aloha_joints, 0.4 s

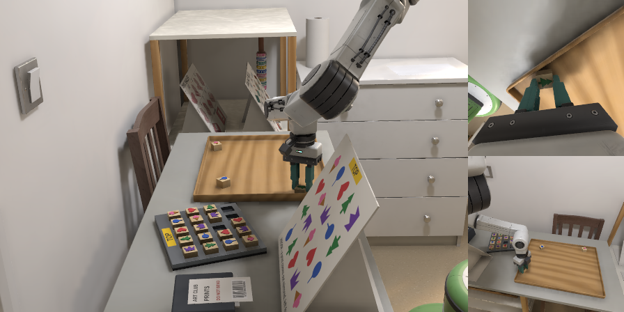R joints -62 63 132 120 -44 -73 36, 542 -40 34, 0 0 -100, 92 -38 0, 29. Torso joints 532. Base. Camera 611 1366 660, 8 -93 -36, -100 -7 -3
[-1.074, 1.097, 2.307, 2.086, -0.762, -1.273, 0.635, 0.31, 0.532, 0.000, 0.000, 0.000]

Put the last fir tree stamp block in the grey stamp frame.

[-1.139, 1.185, 2.191, 2.208, -0.899, -1.334, 0.575, 0.00, 0.532, 0.000, 0.000, 0.000]
